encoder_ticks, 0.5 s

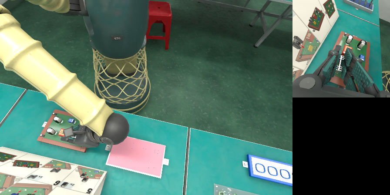R joints 129 12 38 100 114 96 162, 698 -179 863, -15 -73 -67, -98 21 -1, 12. Torso joints 454. Camera 869 31 1429, -48 13 -87, 12 99 8
3520,2183,2475,3191,3345,3137,3893,12,454

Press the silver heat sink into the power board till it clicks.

3539,2132,2402,3166,3441,3089,3896,0,454
